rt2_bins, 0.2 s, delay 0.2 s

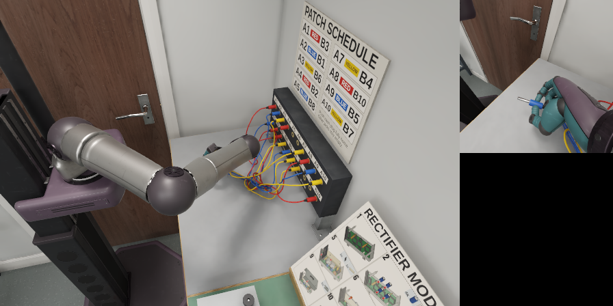R 407 74 72, -44 -7 -89, -19 98 2, 2, tips 18 34 106, 18 57 108, 6 45 63, -10 42 56, -22 41 51. Base. Camera 346 -642 836, 15 71 -69, 98 -22 -1

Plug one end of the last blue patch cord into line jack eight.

0 132 118 133 126 126 174 254 128 129 127 128 127 128 128 128 128 128 128 128 128 128 128 128 128 128
